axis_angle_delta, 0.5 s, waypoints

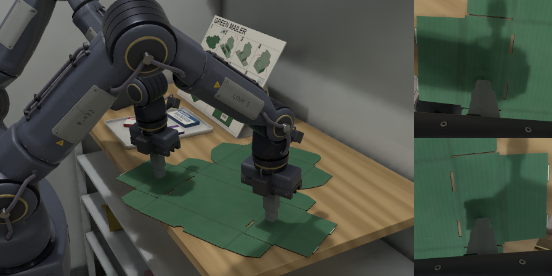R 546 -281 837, 12 6 -99, 44 -90 0, 0. L 414 -10 836, 12 7 -99, 44 -90 -1, 0. Base. Camera 17 -1002 1411, 42 80 -42, 89 -46 0

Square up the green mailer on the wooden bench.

right position: 0.0 0.1 -2.5; rotation: -0.16 -0.69 0.70 0.1
left position: 0.0 -0.1 -2.6; rotation: -0.88 -0.45 -0.13 0.4; gripper: 0.0
base: 0.0 0.0 0.0
